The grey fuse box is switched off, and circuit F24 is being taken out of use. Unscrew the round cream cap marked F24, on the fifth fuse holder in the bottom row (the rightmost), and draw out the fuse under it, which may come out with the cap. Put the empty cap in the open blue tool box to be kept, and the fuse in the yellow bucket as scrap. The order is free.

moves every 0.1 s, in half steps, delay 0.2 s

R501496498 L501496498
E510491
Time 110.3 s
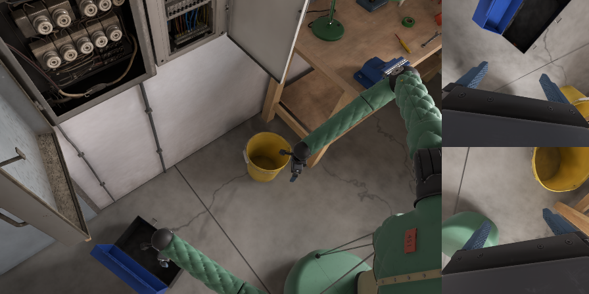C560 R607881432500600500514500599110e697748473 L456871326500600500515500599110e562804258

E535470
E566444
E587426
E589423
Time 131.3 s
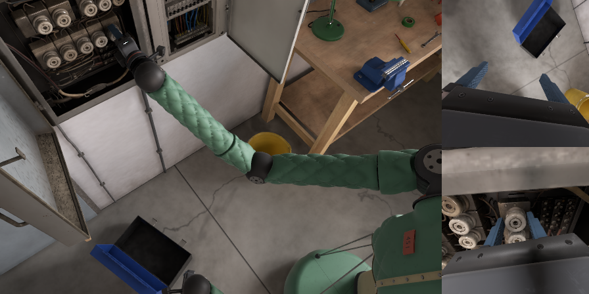C560 R422682456440500580505600504048e546761377 L476832282474596504515500599110e589824214

R502496496441500579484e483476445
R503498498462500549500
R504494500494502509500
R504494500529502463500
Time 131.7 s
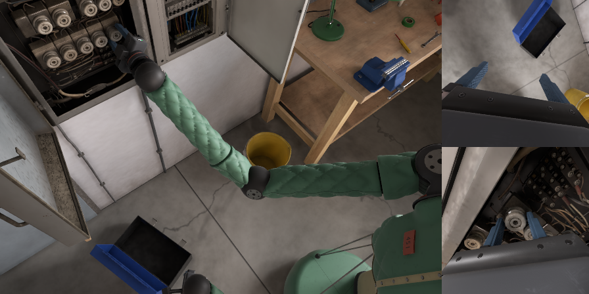C560 R422682456440500580445573460044e542758361 L476832282474596504515500599110e589824214

R504494500555500429500
R504494500565500415500
R504494500568502411490e520510582
R504494500568502411500
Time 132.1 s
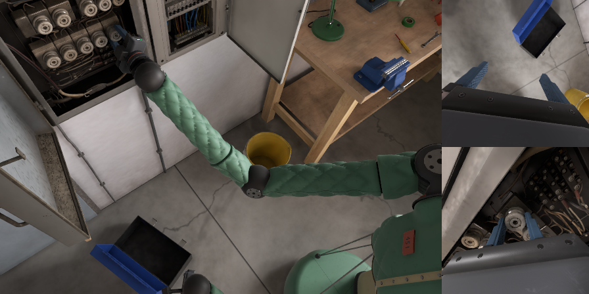C560 R422682456441500580462588472040e543759366 L476832282474596504515500599110e589824214

R504494500568500411500
R503494498566500412500
R503494498563502419500e518488578 L501496497
R503494498540502450500
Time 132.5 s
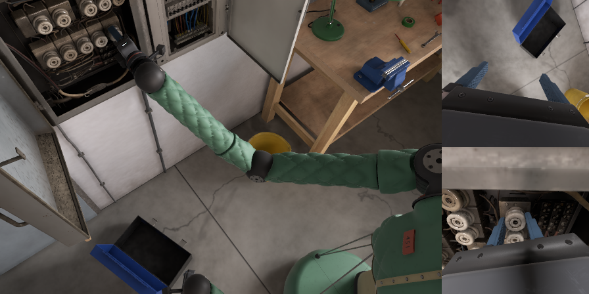C560 R422682456441500580527594520040e548762382 L476832282474596504515500599110e589824214

hold
hold
hold
R503494498498500501510 L502498499
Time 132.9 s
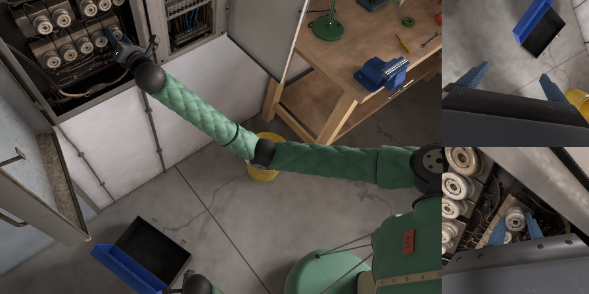C560 R422682456441500580560567544040e551761393 L476832282474596504515500599110e589824214

R504494500494500509508
R504494500470502539500
R502496499447502570500
R500498493438500585500
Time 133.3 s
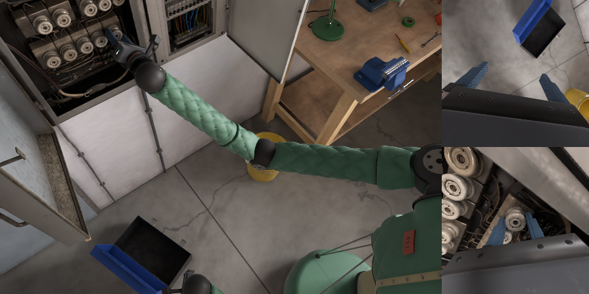C560 R422682456440500580558569543048e551761392 L476832282474596504515500599110e589824214

R500498493435500589500
R502496496434500588500e478486429
R503494498434500588500
R504496500434500588500
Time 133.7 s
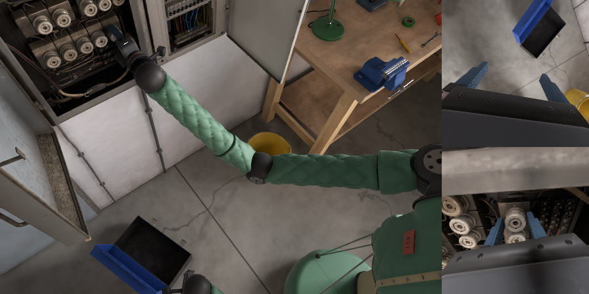C560 R422682456441500580496600498048e545761372 L476832282474596504515500599110e589824214

R502498496440500582484
R502496496464502548500e490482473
R503494498495502508500
R506496501529500463500 L501498502
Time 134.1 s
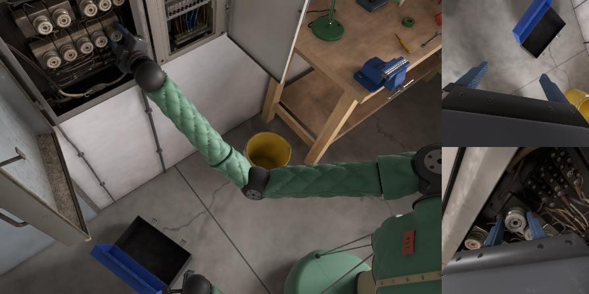C560 R422682456440500580445573459048e542758360 L476832282474596504515500599110e589824214

R506496501553500430500
R504496500565502415500
R504496500568502411490
R504496500568502409500e518504583
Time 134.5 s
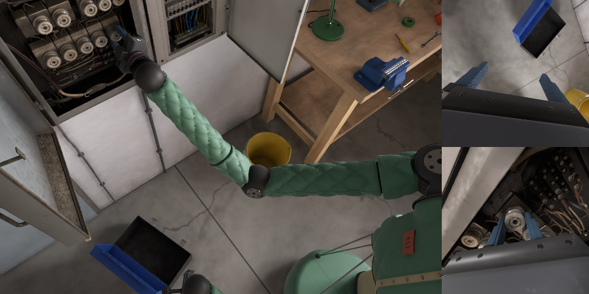C560 R422682456440500580469592477040e544760369 L476832282474596504515500599110e589824214

R504496500566502412500 L501496497
R504494500566502412500
R504494500561502420510
R504494500538502451508
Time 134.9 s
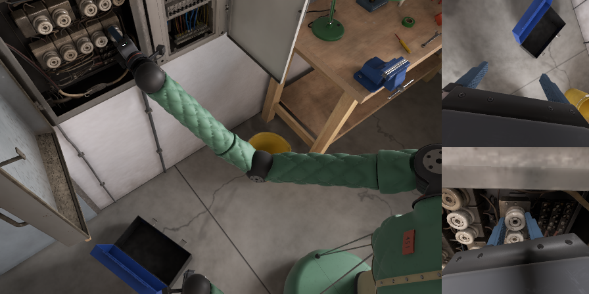C560 R422682456440500580528594521040e548762382 L476832282474596504515500599110e589824214

R503494501508502490500
R501496497473500536500e488494472
R501496494447500570500
R502496496437500584500
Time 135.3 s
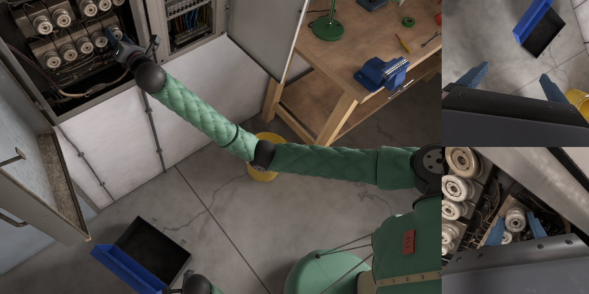C560 R422682456441500581558570543048e550762391 L476832282474596504515500599110e589824214

R502496496434500588500
R503496498435500589500e479486431
R505494497436502587500
R504496500434502588500
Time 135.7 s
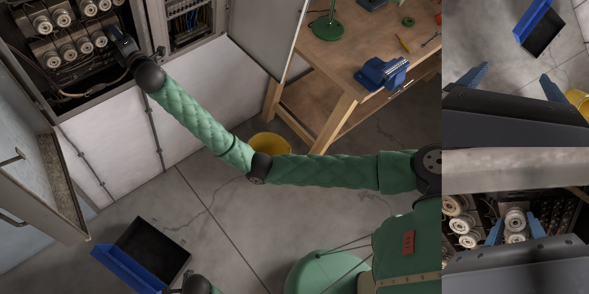C560 R422682456440500580505600503048e546761376 L476832282474596504515500599110e588824214

R502496496440500582485
R502498496464500548500
R503494498494500509500 L503498501
R504496500529502463500e507508542
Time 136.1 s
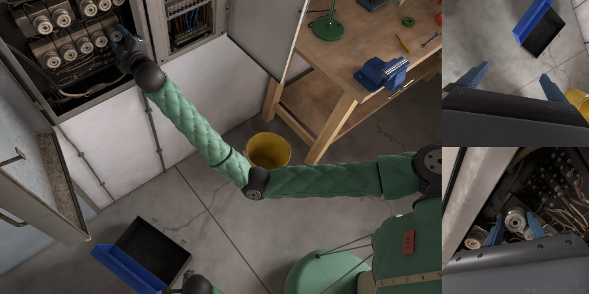C560 R422682456441500581445573460048e542758360 L476832282474596504515500599110e589824214

R506496501555502429500
R506496501563500416500
R504496500568502411490 L502496499
R504496500568502411500e518504583
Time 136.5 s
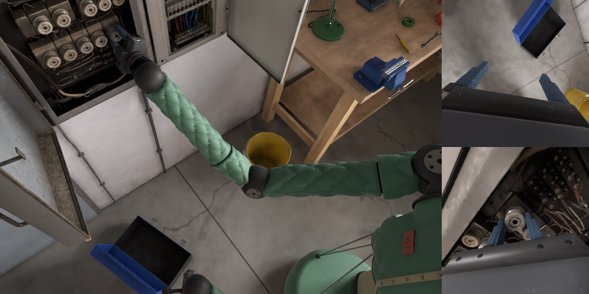C560 R422682456441500580469593478040e544761369 L476832282474596504515500599110e589824214

R504496500568500409500
R504494500568502411500
R504494500561502420510
R503494498538502451508
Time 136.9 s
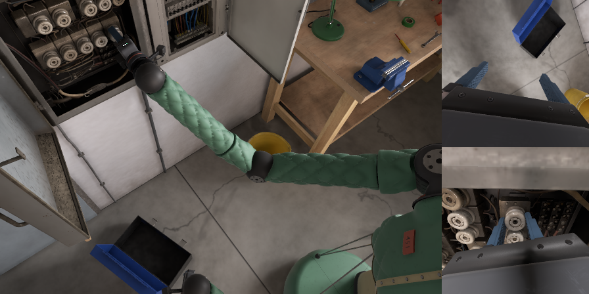C560 R422682456440500580535590526040e549762386 L476832282474596504515500599110e589824214

R504494500506502491500 L501498497
R502494499473500536500e488494472
R501496497447500570500 L501498497
R502498496436500587500
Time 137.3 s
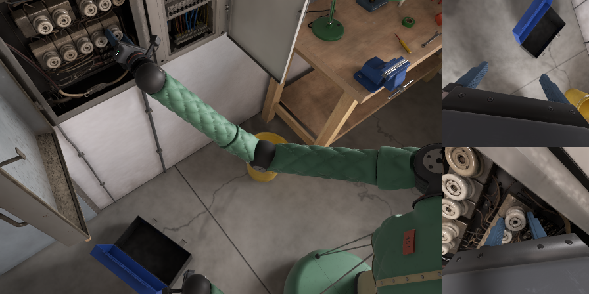C560 R422682456441500581555573541048e550762388 L476832282474596504515500599110e589824214

R502496496433502590500e477490425
R503494498436502587500
R503494498436500587500
R505496497432500589500 L503496501
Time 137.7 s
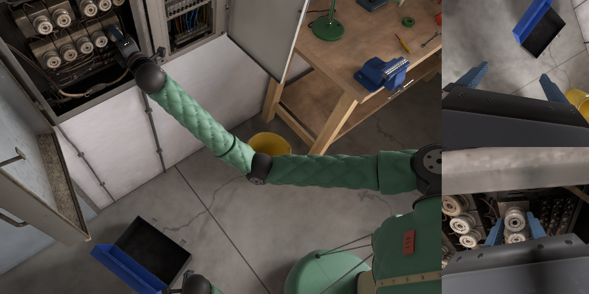C560 R422682456441500581496600498048e545761372 L476832282474596504515500599110e589824214

R505496497440500582484
R502496496465500550500
R502496499494500509500
R504496502526502463500e506504541
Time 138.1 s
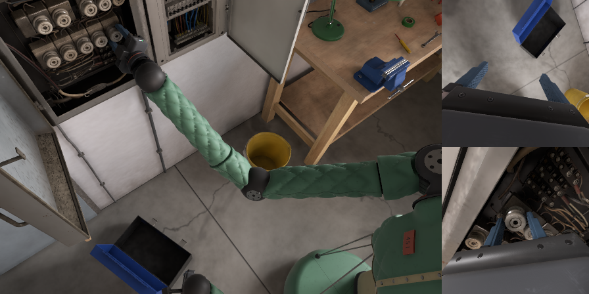C560 R422682455440499580442569457046e542758359 L476832282474596504515500599110e589824214

R504496502554502427500
R504496502566502412500
R504496502568500411490
R503496501566500412500e518504583
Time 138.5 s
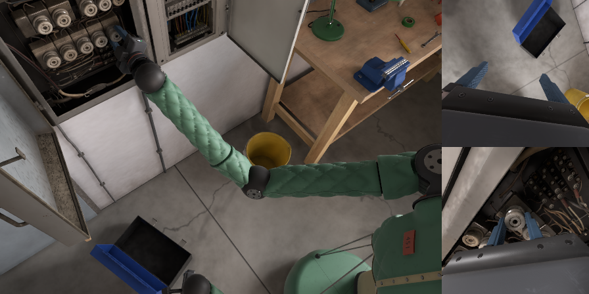C560 R422682455441500581470593478040e544761369 L476832282474596504515500599110e589824214

R503496501568502411500
R503494501568502411500
R503494501563502416500
R503494501540502447500 L502498496
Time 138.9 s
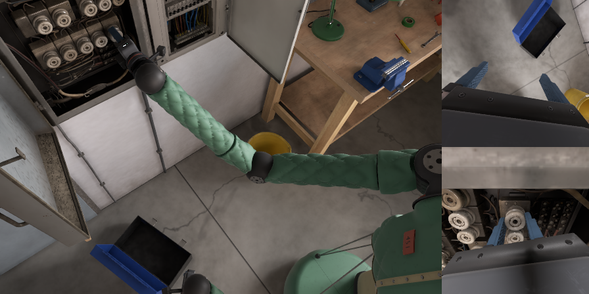C560 R422682455440500580526595520039e548762381 L476832282474596504515500599110e589824214

R503494501516502481500
hold
hold
R503494501498502501510 L500496500
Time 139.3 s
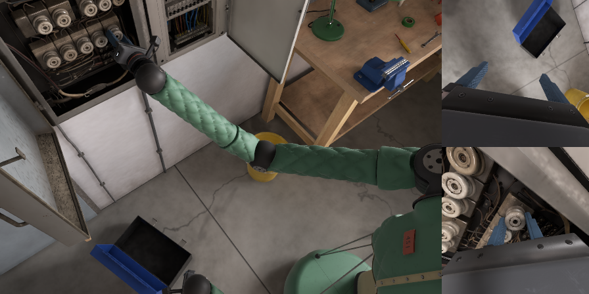C560 R422683455440500580559567545039e551762391 L476832282474596504515500599110e589824214

R503494501494502509508
R503494501470502539500e487494471
R503494501447502570500
R502496496437500584500
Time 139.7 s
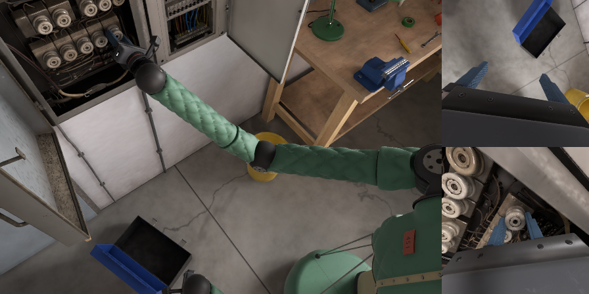C560 R422682456441500580555573541049e550762388 L476832282474596504515500599110e589824214

R501496494436500587500
R502496496435500589500
R502496496434500588500e480480433
R503496498432500589500
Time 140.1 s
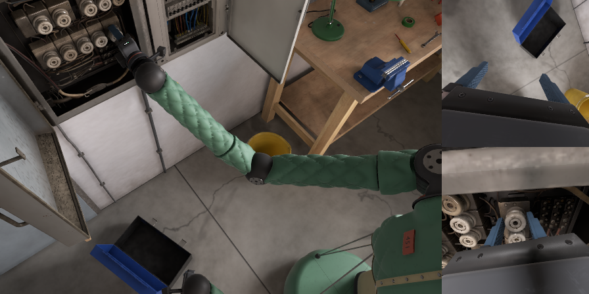C560 R422682456441500580505600504047e546762376 L476832282474596504515500599110e589824214

R504496500440502582485
R503498498462502549500
R503496498495500508500
R503498498529500463500
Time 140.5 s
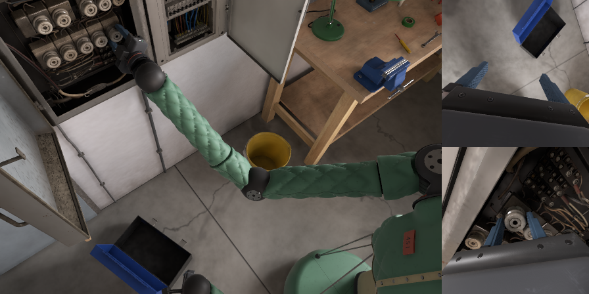C560 R422683456441500581445573460047e542758360 L476832282474596504515500599110e589824214

R504498500555502429500e511514568
R504498500564502413500
R504498500566502412490
R503498498566502412500 L502498499
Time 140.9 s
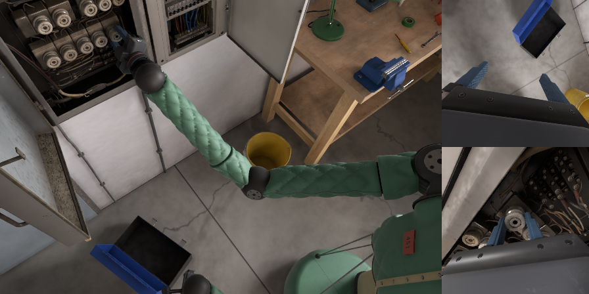C560 R422682455441499581462588473040e543760365 L476832282474596504515500599110e589824214

R503496498566502412500e518500583
R503496498568502411500
R503496498561502420510 L502496499
R503496498536502452508
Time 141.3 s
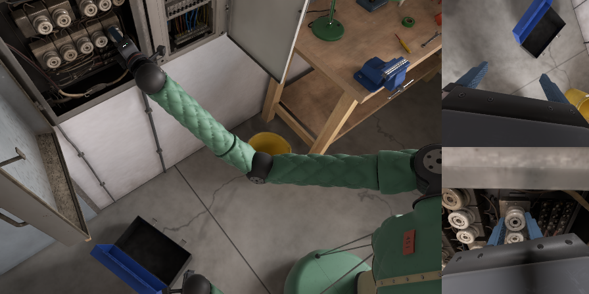C560 R422682455440499580535590527039e549763386 L476832282474596504515500599110e589824214

R503496498506502491500
R502494496473500536500 L501498497
R501496497445500571500
R502496496434500588500e476492428
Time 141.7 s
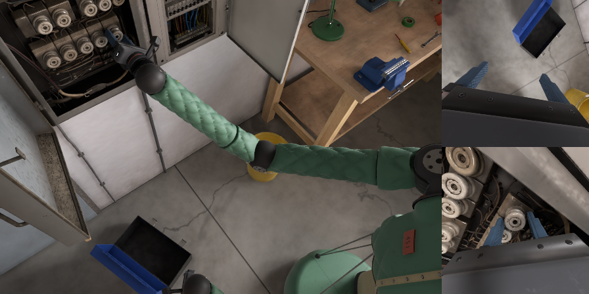C560 R422683455441500581556572541047e550762388 L476832282474596504515500599110e589824214

R502494496435500589500
R504494500435502589500
R503496498436502587500
R502496496436500587500 L502496499
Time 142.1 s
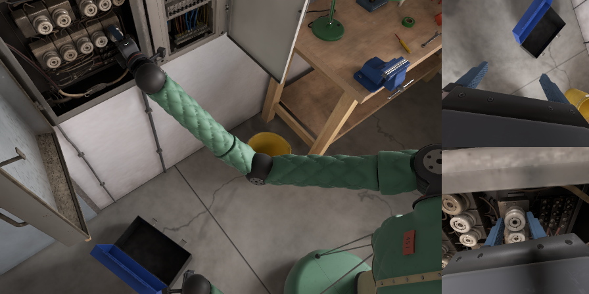C560 R422682455440500580504600504047e546762376 L476832282474596504515500599110e589824214

R503496498438500583485e483476445
R503496498464500548500
R504494500495500508500
R506496501529502463500
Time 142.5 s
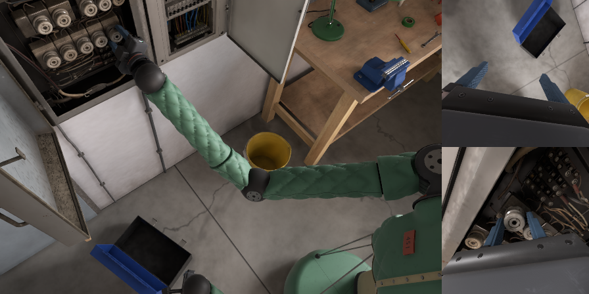C560 R422683455441500581444572459047e542758360 L476832282474596504515500599110e589824214

R503498501554502427500
R503498501564500413500
R503498501568500411500e520512582
R503498501569502410490
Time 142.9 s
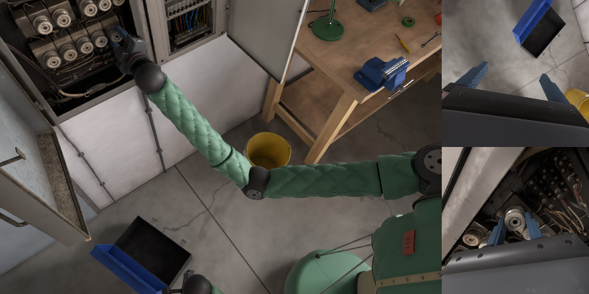C560 R422682455441500581469592478040e544761368 L476832282474596504515500599110e589824214

R503496501568502411500
R502496499568502411500
R502496499563502416510e518490578
R502496499538502448508
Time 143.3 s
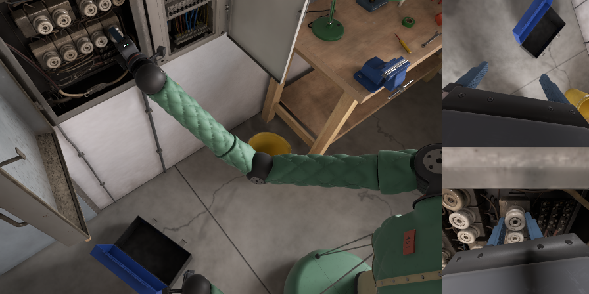C560 R423682455441500580526594520039e548763380 L476832282474596504515500599110e589824214

R502496499506500491500
R502496499473500536500
R502496496447500570500 L501498497
R504496495435500585500
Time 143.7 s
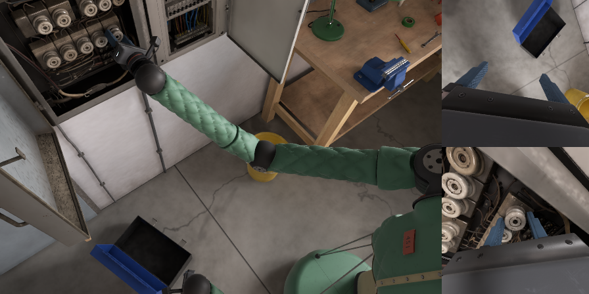C560 R422683455440500580555573541047e550763388 L476832282474596504515500599110e589824214

R504494495434502588500e476488428
R503494498434502588500
R504496500435500589500 L503496501
R503496498435500589500
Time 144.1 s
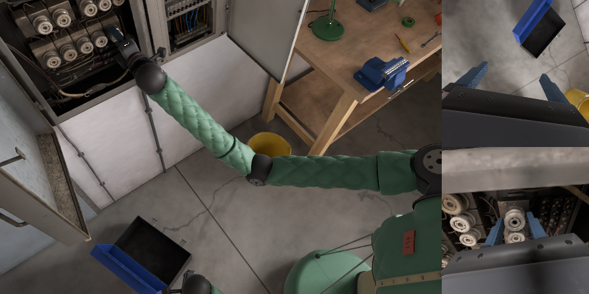C560 R422683455441500581497600498047e545761371 L476832282474596504515500599110e589824214

R503496498439500580485
R503496498464500548500
R503496498494502509500 L502498499
R504498500527502464500e506506541
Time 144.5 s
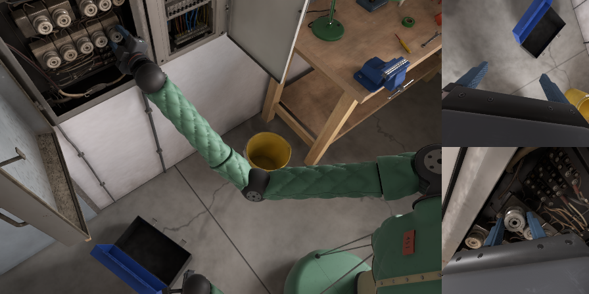C560 R422683455440500580445573459047e542758359 L476832282474596504515500599110e589824214

R503498498555502429500
R504498500566502412500
R504498500568502411490 L502498499
R503498498568502411500e518508583
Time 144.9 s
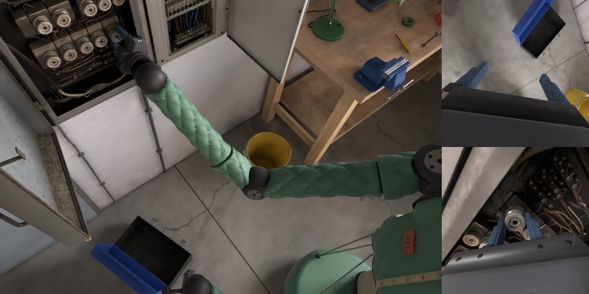C560 R423682455441500580462588472040e543760364 L476832282474596504515500599110e589824214

R503496498566502412500
R503496498568500411500 L502496499
R503496498563500419500
R504496495538502451500
